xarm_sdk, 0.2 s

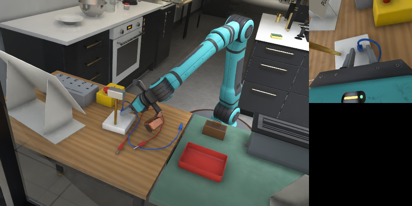R 540 -598 57, -15 -70 -70, -98 21 0, 34. Base. Camera 1496 -433 713, -85 -3 -52, -10 99 11
arm.set_servo_cartesian([539.9, -597.6, 56.9, 179.9, -45.6, -102.0])
arm.set_gripper_position(262)
base.move(0.0, 0.0, 0.0)

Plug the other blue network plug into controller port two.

arm.set_servo_cartesian([542.6, -586.1, 73.2, 180.0, -45.6, -102.0])
